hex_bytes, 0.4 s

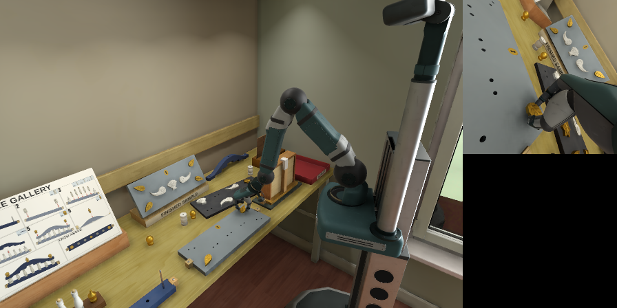R 21 792 1079, 3 98 17, -97 -1 24, 16, tips 15 23 124, 15 63 126, 7 45 63. Base. Camera 833, -2 42 91, 100 4 0

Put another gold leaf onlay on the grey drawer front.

7BC74175E816801828C048037D68037FE8818057FA7EC850800800800
